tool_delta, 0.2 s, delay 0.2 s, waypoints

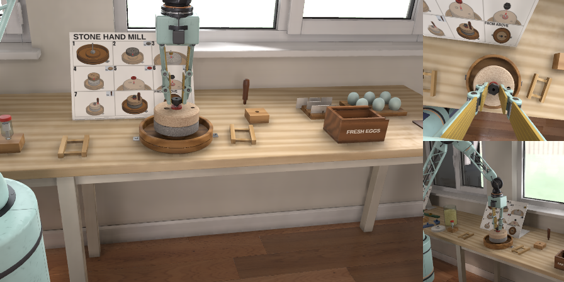R -88 443 1229, 0 100 0, 99 0 16, 33. Base. Camera 586, 2 43 90, 100 -4 0

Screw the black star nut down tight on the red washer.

R500500503500500564515 B500500500
